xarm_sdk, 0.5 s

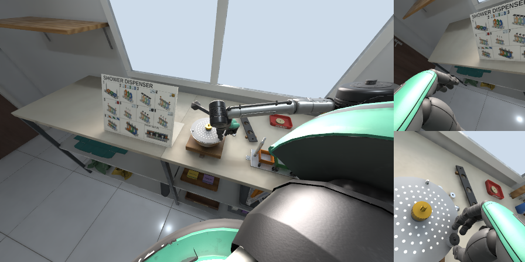R 352 -353 113, 0 0 -100, 32 -95 0, 22, tips 8 31 123, 25 68 126, 6 68 125, -10 40 63, -22 39 56. L 379 196 392, 0 0 -100, -100 0 0, 96, tips 15 12 123, 21 -106 124, 4 -106 125, -13 -107 122, -28 -104 102. Base. Head -32 45. Camera 81 -43 554, 58 -37 -72, -53 -85 2
right.set_servo_cartesian([352.2, -352.8, 113.5, -180.0, -0.3, 18.5])
right.set_gripper_position(198)
right.move_thumb(7.5, 30.9, 122.8)
right.move_index(25.4, 68.4, 126.2)
right.move_middle(6.1, 68.1, 125.2)
right.move_ring(-9.9, 40.4, 62.7)
right.move_little(-21.8, 39.0, 56.3)
left.set_servo_cartesian([379.2, 196.1, 391.6, -179.9, 0.0, -90.0])
left.set_gripper_position(850)
left.move_thumb(15.1, 12.0, 123.1)
left.move_index(21.1, -105.7, 124.2)
left.move_middle(4.0, -106.2, 125.3)
left.move_ring(-12.5, -106.9, 121.6)
left.move_little(-28.1, -104.4, 102.2)
base.move(0.0, 0.0, 0.0)
head.move(-31.9, 45.0)

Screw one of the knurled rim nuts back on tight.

right.set_servo_cartesian([351.3, -350.3, 112.3, -179.7, -0.3, 81.4])
right.set_gripper_position(287)
right.move_thumb(15.5, 22.4, 124.3)
right.move_index(23.5, 70.9, 125.1)
right.move_middle(6.2, 70.5, 125.2)
right.move_ring(-9.9, 40.5, 65.8)
right.move_little(-20.8, 39.0, 58.9)
left.set_servo_cartesian([380.4, 196.3, 391.1, -180.0, 0.0, -90.0])
